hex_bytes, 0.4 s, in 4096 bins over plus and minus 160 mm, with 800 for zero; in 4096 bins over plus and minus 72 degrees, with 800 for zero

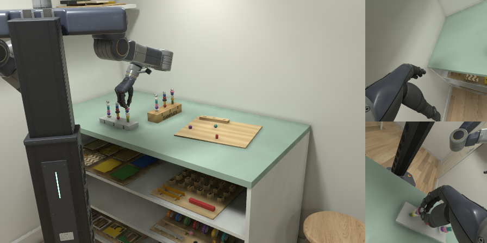R -296 561 1707, 1 100 0, -64 0 -77, 6, tips 13 37 124, 24 60 125, 6 55 125, -10 41 57, -21 41 52. L -723 437 1651, 0 100 0, 17 0 -99, 96, tips 15 12 123, 21 -106 124, 4 -106 125, -13 -107 122, -28 -104 102. Base. Camera 683, -1 36 93, 100 2 0

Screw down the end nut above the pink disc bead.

8127FA7FA7FE7F5AECFFF81E8267F67F87DE7F38008008007FE80E7F27FA8107F18048027FF800800800000800800800800800800800800800800800800800800800800800800
